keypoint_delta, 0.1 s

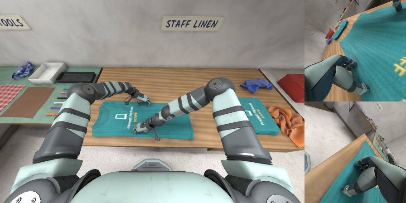R -64 667 217, 0 100 0, -100 0 2, 64, tips 13 1 105, 18 77 105, 3 77 105, -10 78 102. L -63 666 433, 0 100 1, -100 0 3, 63, tips 13 -2 105, 18 -77 105, 3 -77 105, -10 -78 102. Base. Head 0 55. Camera 1489, 0 82 57, 100 0 0

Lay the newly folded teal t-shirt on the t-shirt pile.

R499507500506499500497499500t500500500i500500501m500500500r500501500 L500507500t500500500i500500500m500500500r500499500 B500500500
